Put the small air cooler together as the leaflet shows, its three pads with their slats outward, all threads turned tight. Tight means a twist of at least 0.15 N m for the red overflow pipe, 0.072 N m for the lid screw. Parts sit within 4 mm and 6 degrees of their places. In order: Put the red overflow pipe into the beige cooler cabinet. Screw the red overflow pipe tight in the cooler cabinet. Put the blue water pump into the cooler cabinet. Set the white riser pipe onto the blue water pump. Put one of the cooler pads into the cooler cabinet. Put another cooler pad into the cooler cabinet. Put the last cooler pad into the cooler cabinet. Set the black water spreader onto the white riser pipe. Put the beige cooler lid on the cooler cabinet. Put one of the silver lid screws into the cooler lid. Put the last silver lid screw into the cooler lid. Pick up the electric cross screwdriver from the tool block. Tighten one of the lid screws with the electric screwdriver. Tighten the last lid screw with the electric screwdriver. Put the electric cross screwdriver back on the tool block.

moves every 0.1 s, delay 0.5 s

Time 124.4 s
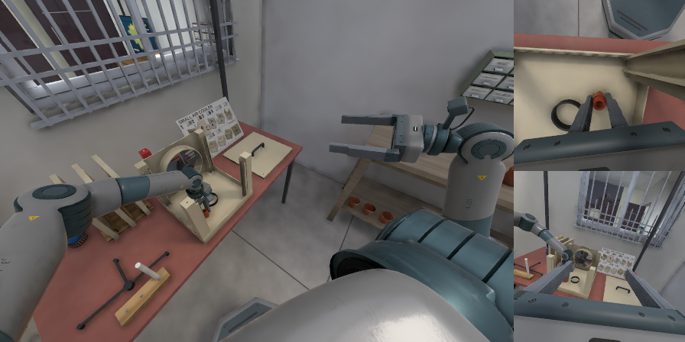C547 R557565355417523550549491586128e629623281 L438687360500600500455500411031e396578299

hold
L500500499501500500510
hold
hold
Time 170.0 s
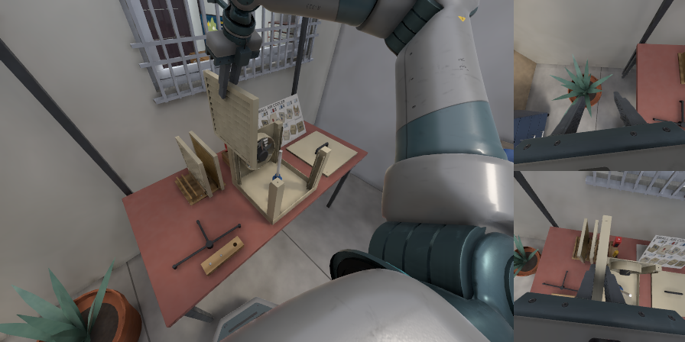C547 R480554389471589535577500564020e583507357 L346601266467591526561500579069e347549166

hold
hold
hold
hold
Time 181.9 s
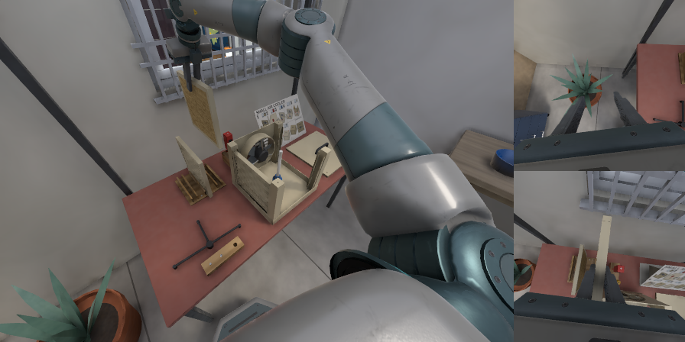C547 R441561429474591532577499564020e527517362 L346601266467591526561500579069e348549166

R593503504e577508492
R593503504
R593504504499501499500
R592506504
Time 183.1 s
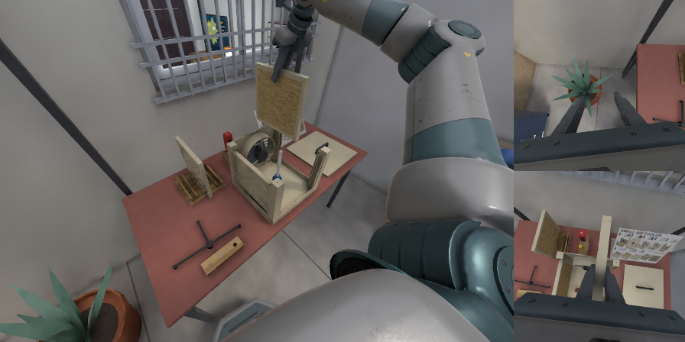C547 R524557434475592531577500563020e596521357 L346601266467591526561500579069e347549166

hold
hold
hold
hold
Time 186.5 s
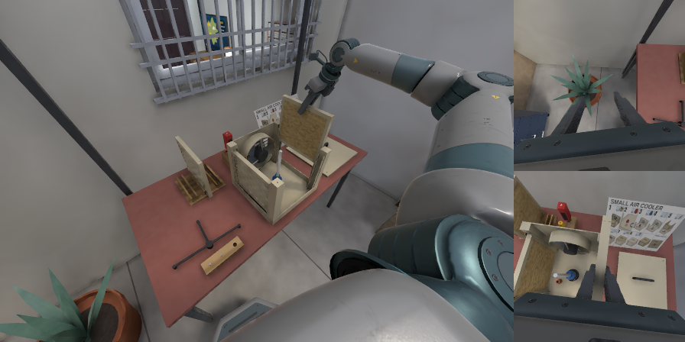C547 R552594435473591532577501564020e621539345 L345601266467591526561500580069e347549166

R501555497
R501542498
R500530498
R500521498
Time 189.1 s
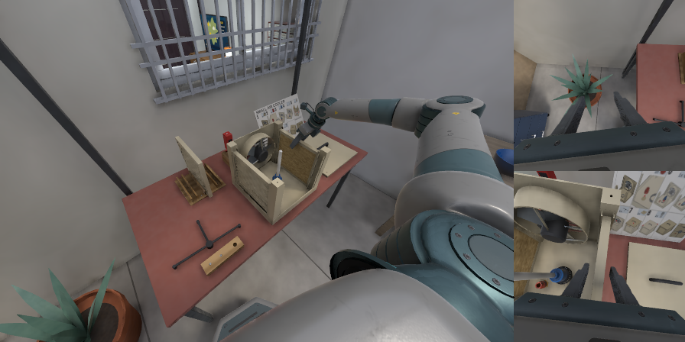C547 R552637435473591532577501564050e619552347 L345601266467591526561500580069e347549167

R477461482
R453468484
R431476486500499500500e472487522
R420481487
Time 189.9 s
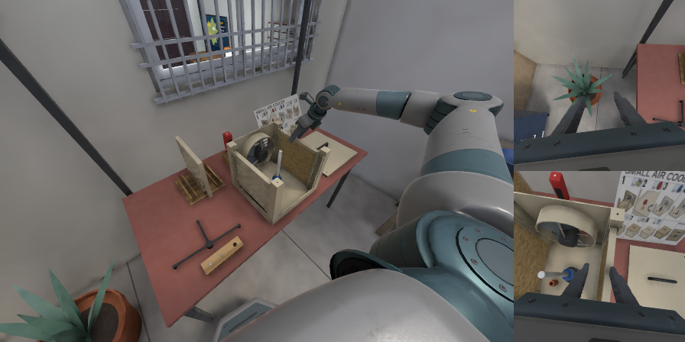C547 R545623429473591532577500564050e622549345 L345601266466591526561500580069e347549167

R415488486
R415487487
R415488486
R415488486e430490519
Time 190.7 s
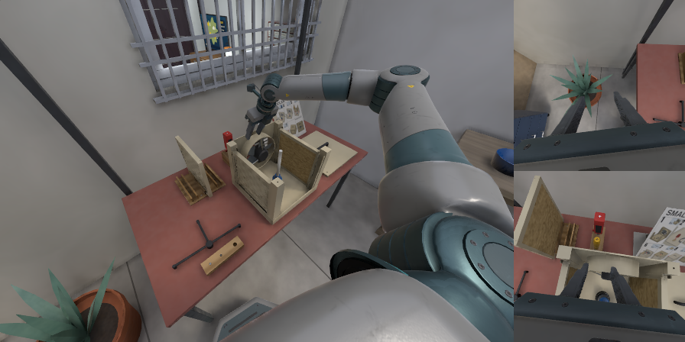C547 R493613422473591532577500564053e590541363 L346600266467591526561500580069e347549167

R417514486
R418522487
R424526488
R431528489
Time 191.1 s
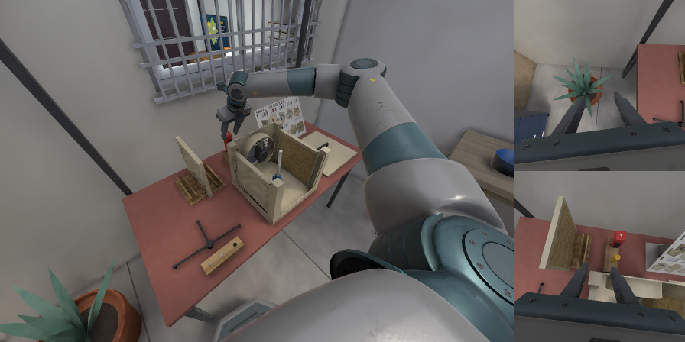C547 R466611418473591532577500564053e568539369 L346601266466591526561500580069e347549167

R444523491
R458518493
R474511496
hold
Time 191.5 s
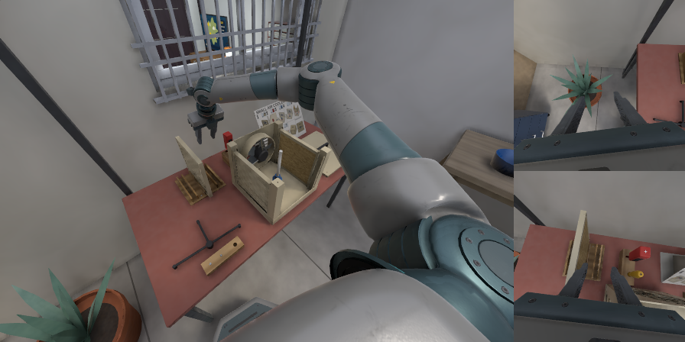C547 R440615414474591532576500565056e542540370 L346601266466591526561500580069e347549167

hold
R500501499
hold
hold
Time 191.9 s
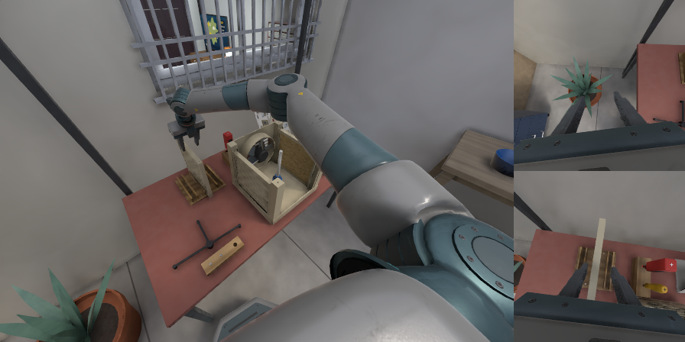C547 R423622411474591532576500565056e523546367 L346601266467591526561500580069e347549167

hold
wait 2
R502500501
hold
hold
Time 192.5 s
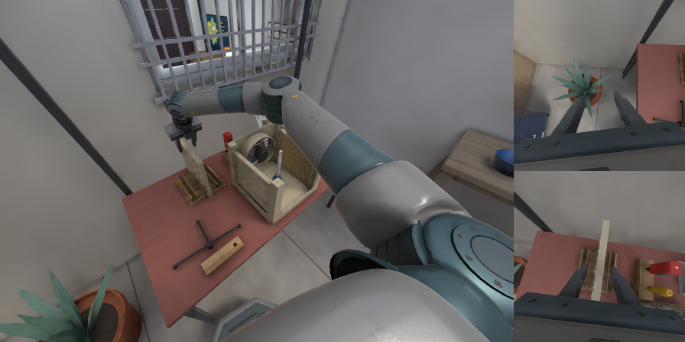C547 R420623411473591532576500565056e519548366 L346601266467591526561500580069e347549166

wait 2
R499509502
R497518506
R494527509500501501500
R493531511
R493527510
R495522507
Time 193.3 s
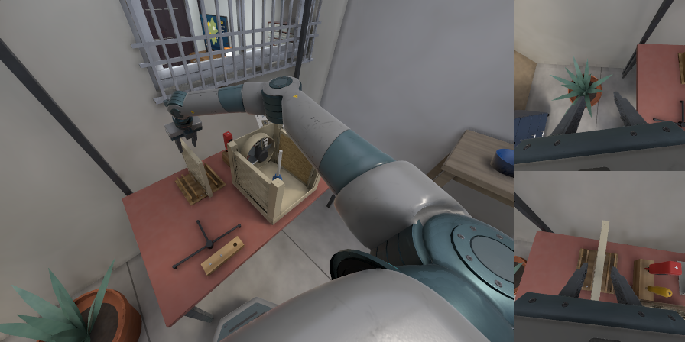C547 R420623411473591532576500565056e519548366 L346601266467591526561500580069e347549166

R496516505
R497513504500500500500
hold
hold
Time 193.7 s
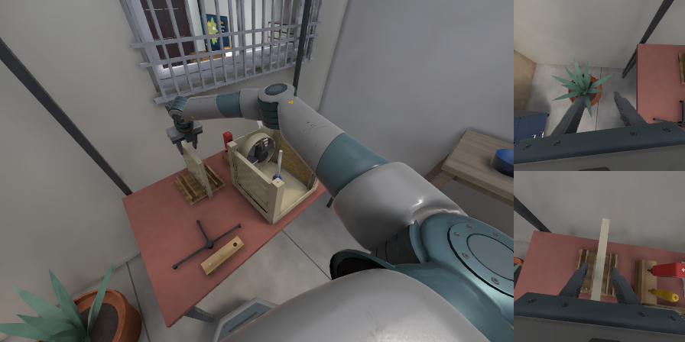C547 R419629413473591532577500564056e516553365 L346601266467591526561500580069e347549166

R501502500
R502501500500500500460
R502501500500500500460
R501500500500500500460
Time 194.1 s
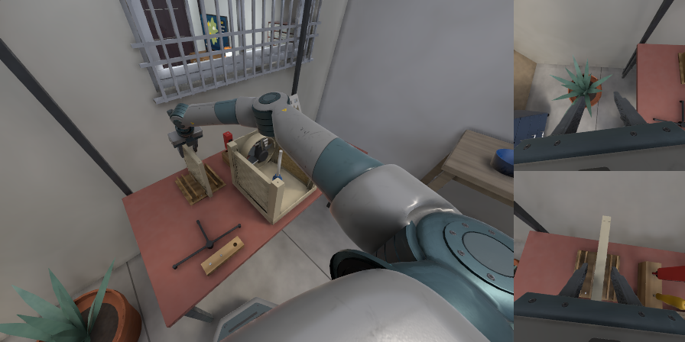C547 R417636416473591532577500564056e513557363 L346601266467591526561500580069e347549166

R501500499500500500481
hold
hold
R501489499
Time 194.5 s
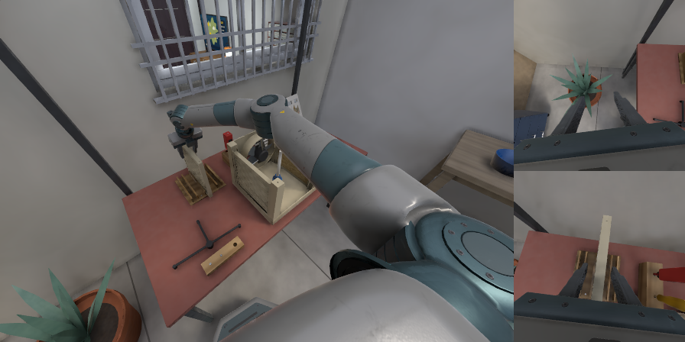C547 R416637416473591532577500564048e512558363 L346601266467591526561500580069e347549166

R501478499
R501463500
R502454500e505471503
R504449499e507469503
R508446498e511467504
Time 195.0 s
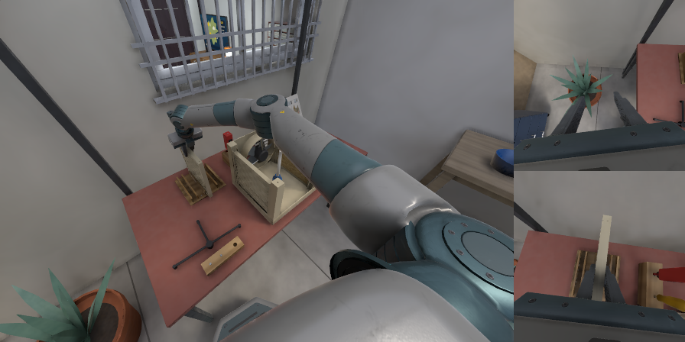C547 R416637416473591532577500564020e512558363 L346601266467591526561500580069e347549166

R518441494e522464507
R528434492e534457508
R537426491
R541422489
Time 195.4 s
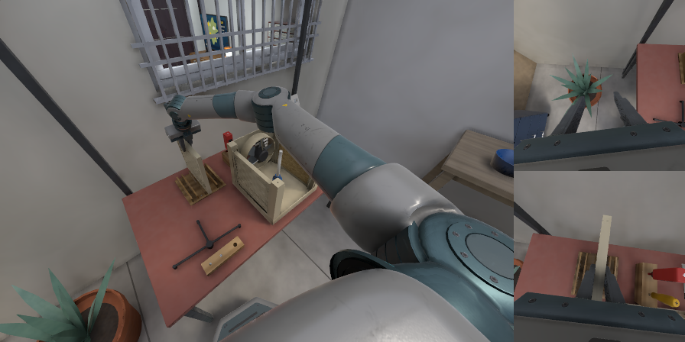C547 R417627416473591532577500564020e513553363 L346601265467591526561500580069e347549166

R542420489
R543420488
R545421488500498501500
R549424487500496501500
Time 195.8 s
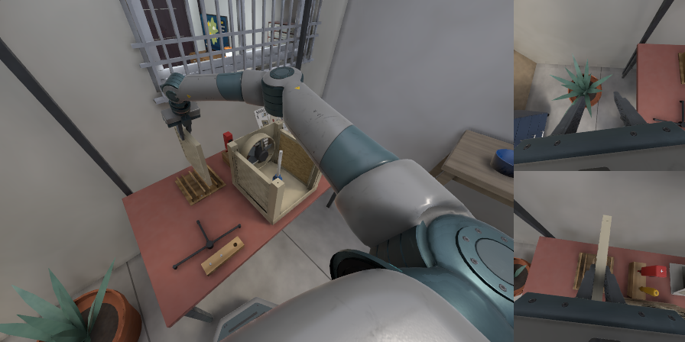C547 R422608414473591532577500564020e519542365 L346601265467591526561500580069e348549166

R556431484500491501500
R564439482500487500500e566474494
R572452479500480500500e577486494
R578465477500474501500e585496492
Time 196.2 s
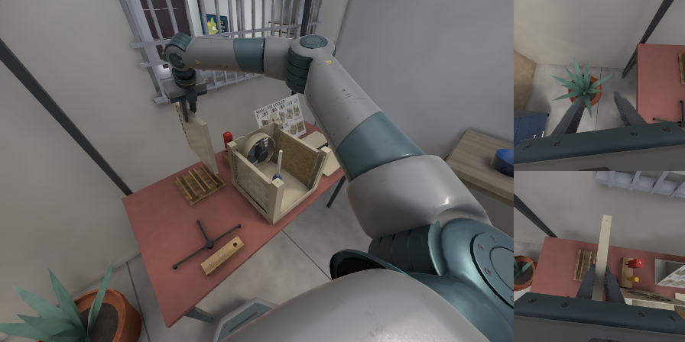C547 R434584411473591532577500564020e533527366 L346601266467591526561500579069e347549166

R582481475500469501500e589512491
R585493474500465501500e589522488
R586502473500463501500e585529485
R586507473500461501500e580531481
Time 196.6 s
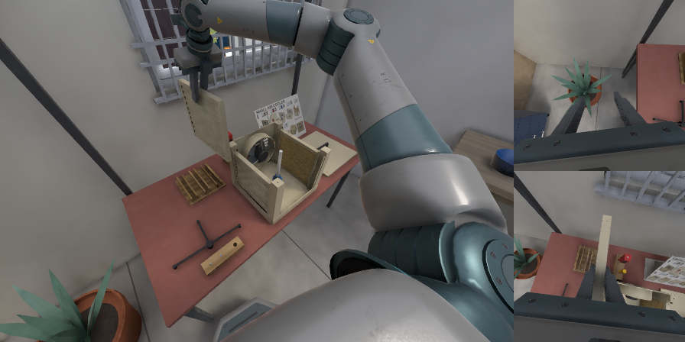C547 R451563407470591529570500571020e550517365 L346601266467591526561500579069e347549166

R586508472500461501500e573530478
R587509472500461501500e567530475
R587509472500461501500e559527474
R587509472500461501500e554524472
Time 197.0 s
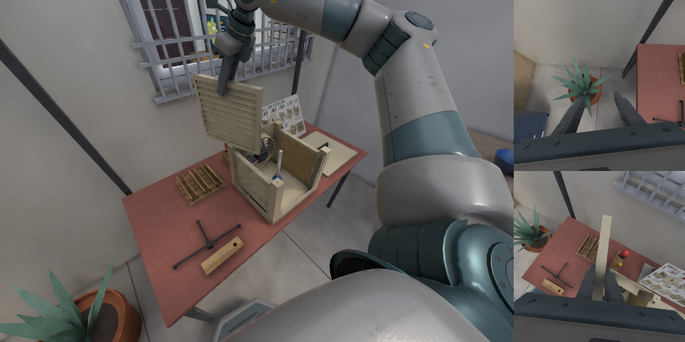C547 R476556399461590518543500590020e576518363 L346601266467591526561500579069e347549166

R587509472500461501500e548521472
R587509473500461501500e542519473
R581508475500464501500e536517475
R573507477500468501500e529513478
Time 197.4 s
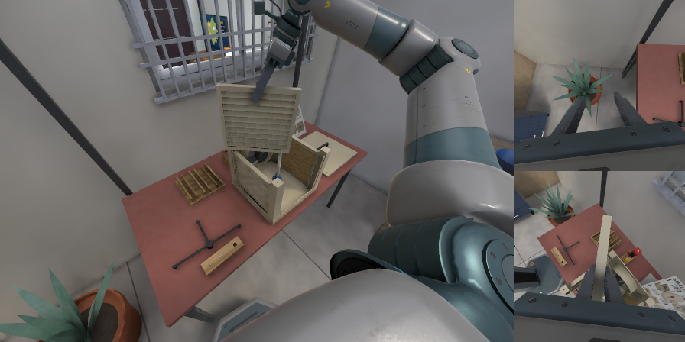C547 R502559391456590501503500600020e600528356 L345601266467591526561500579069e347549166

R558506482500475500500
R543504486500481500500
R526502491
hold
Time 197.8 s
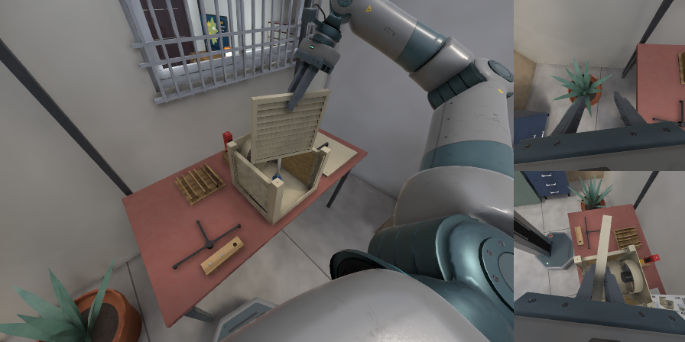C547 R529561383458589483462500593020e617535348 L345601266467591526561500579069e347549166

hold
hold
R501500499
hold
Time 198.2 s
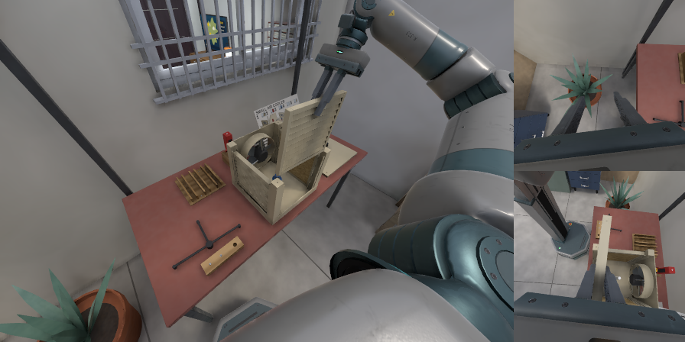C547 R546563378464589473439499579020e625539342 L345601266467591526561500580069e347549167

hold
hold
R500500498
R499500498
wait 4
R500500498
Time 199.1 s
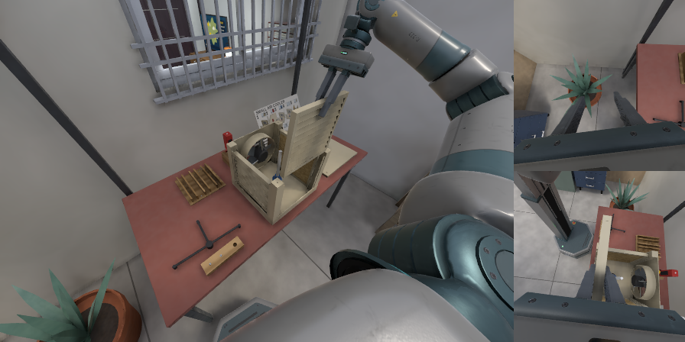C547 R549564377465589472437500577020e626539341 L345601266467591526561500580069e347549167

R499502497500499500500
R498504497
R499506497
R500507499
R502507500
R503506501
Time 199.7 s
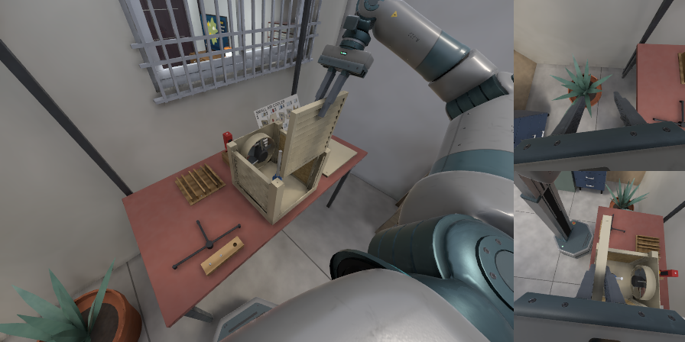C547 R548564377465589472437500577020e626539341 L345601266467591526561500580069e347549167

R503505501
R503505501
R502506500
R501505499
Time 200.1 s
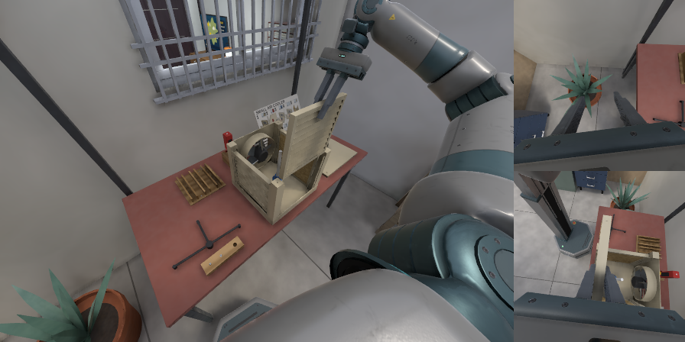C547 R548565377465589471436500577020e626540341 L345601266467591526561500580069e347549167

hold
hold
hold
R499507498500500499500
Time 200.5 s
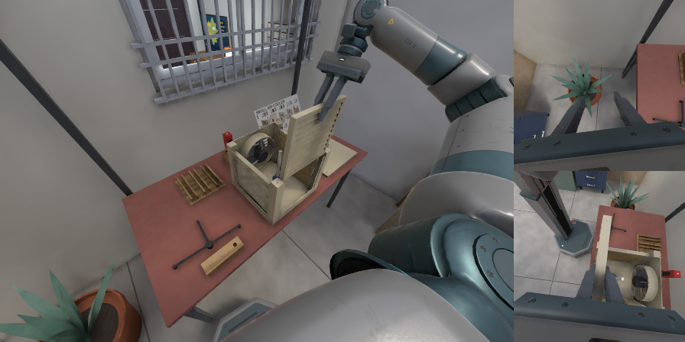C547 R548567377465589471436500577020e626540340 L345601266467591526561500580069e347549167

R498514496501500498500
R496521495
R496524495502501498500
R497527496
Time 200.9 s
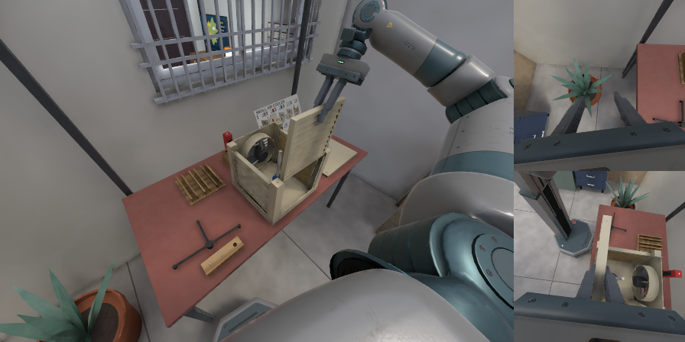C547 R548569377465589471436500577020e627541340 L345601266467591526561500580069e347549167

R498532496501501498500
R499542498
R499553498
R500562499
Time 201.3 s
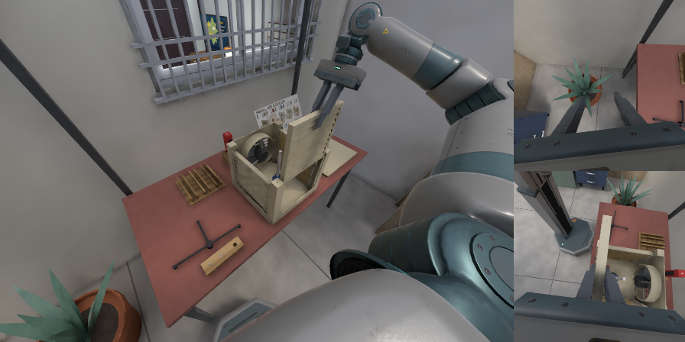C547 R548573377467590472436500577020e627542340 L345601266467591526561500580069e347549167

R501566499
R501568499e505512496 Le500501500
R501568499e503511497
R500568499e500510500
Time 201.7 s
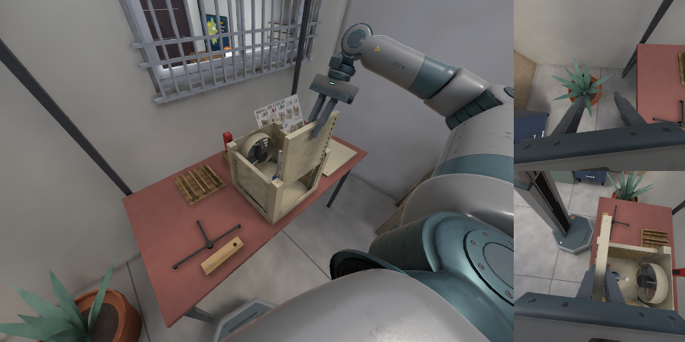C547 R547584376468591473437500577020e628544339 L345601266467591526561500580069e347549167

R500567499500500500500
R500563499
R500556498
R500543498
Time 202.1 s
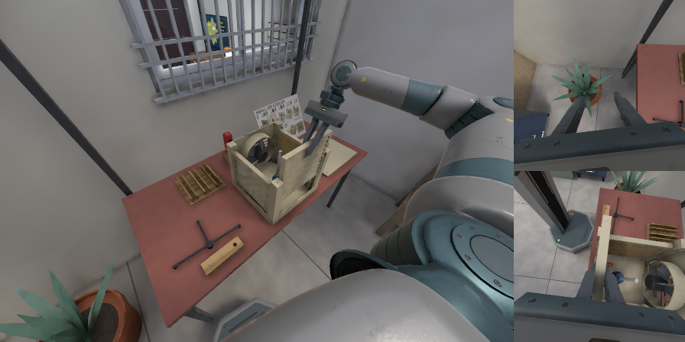C547 R546605376468591473437500577020e630549337 L345601266467591526561500579069e347549167

R500530498
R500521499
R500516499
hold
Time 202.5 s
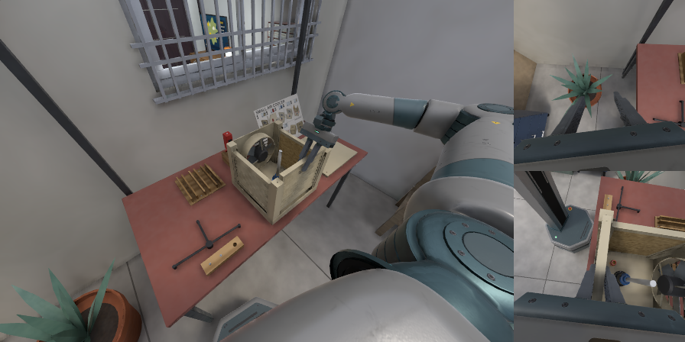C547 R546625376468591473436500577020e630552337 L345601266467591526561500580069e347549167

R500505499
hold
hold
R500500499
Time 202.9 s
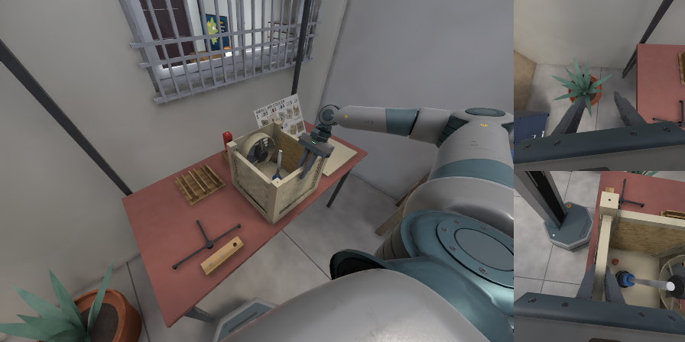C547 R546636376468591473436500577020e629555338 L345601266467591526561500580069e347549167

hold
hold
hold
R500500499500500500530
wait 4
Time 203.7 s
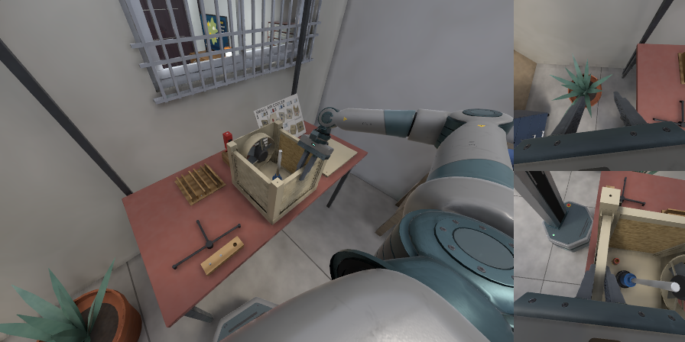C547 R547637376468591473436501577020e629556338 L345601266467591526561500580069e347549167

hold
hold
hold
Re500494501
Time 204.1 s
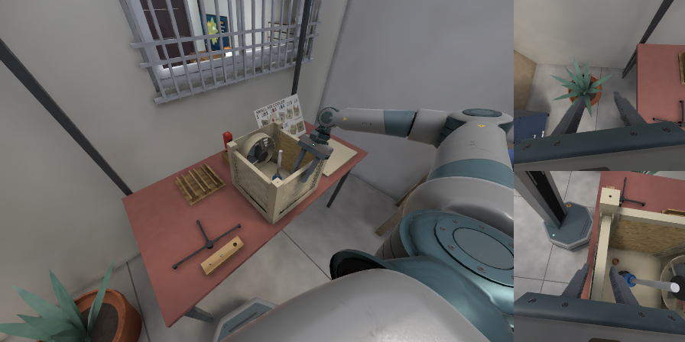C547 R546637376468591473436501577050e629556338 L345601266467591526561500580069e347549167

Re499490502
Re498487503
Re498487503
Re497487503 Le500498500
Re497487503 Le500500500
Re496487502
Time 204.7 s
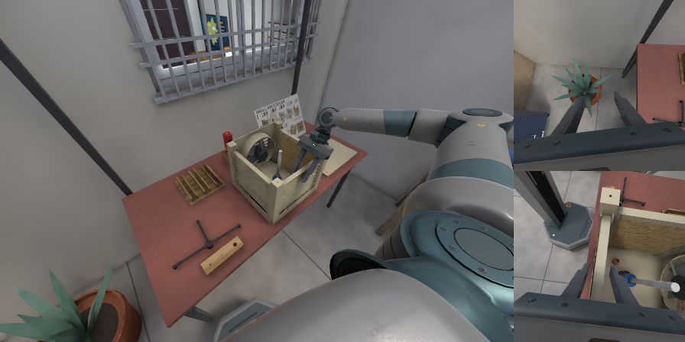C547 R546637376468591473436501577050e629556338 L345601266467591526561500580069e347549167

Re496486502
Re496484503
hold
hold
